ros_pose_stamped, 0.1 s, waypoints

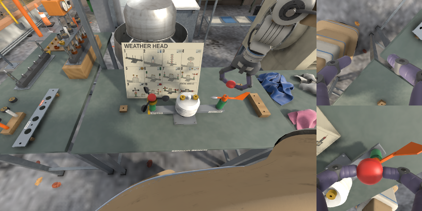R 341 -471 196, 8 0 -100, -86 -50 -7, 30, tips 0 -23 129, 0 23 128. L 321 407 253, 0 0 -100, 94 34 0, 56, tips 0 37 146, 0 -36 146. Base. Camera 83 -28 598, 55 -22 -81, -37 -93 0
right_pose: {position: {x: 0.3408, y: -0.4706, z: 0.1965}, orientation: {x: -0.866, y: 0.499, z: -0.036, w: 0.022}}
right_gripper: {position: 0.0296}
right_thumb: {thumb_x: 0.0000, thumb_y: -0.0233, thumb_z: 0.1293}
right_index: {index_x: 0.0000, index_y: 0.0229, index_z: 0.1279}
left_pose: {position: {x: 0.3208, y: 0.4070, z: 0.2534}, orientation: {x: 0.572, y: 0.820, z: 0.000, w: 0.001}}
left_gripper: {position: 0.0564}
left_thumb: {thumb_x: 0.0000, thumb_y: 0.0368, thumb_z: 0.1459}
left_index: {index_x: 0.0000, index_y: -0.0362, index_z: 0.1463}
base: {forward: 0.0000, left: 0.0000, turn_left: 0.000}

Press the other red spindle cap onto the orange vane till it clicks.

right_pose: {position: {x: 0.3212, y: -0.4573, z: 0.1701}, orientation: {x: -0.866, y: 0.500, z: 0.004, w: 0.004}}
right_gripper: {position: 0.0154}
right_thumb: {thumb_x: 0.0000, thumb_y: -0.0004, thumb_z: 0.1145}
right_index: {index_x: 0.0000, index_y: -0.0091, index_z: 0.1090}
left_pose: {position: {x: 0.3219, y: 0.4070, z: 0.2531}, orientation: {x: 0.577, y: 0.817, z: 0.000, w: 0.001}}
left_gripper: {position: 0.0575}
left_thumb: {thumb_x: 0.0000, thumb_y: 0.0374, thumb_z: 0.1459}
left_index: {index_x: 0.0000, index_y: -0.0364, index_z: 0.1463}
base: {forward: -0.0002, left: 0.0007, turn_left: 0.001}
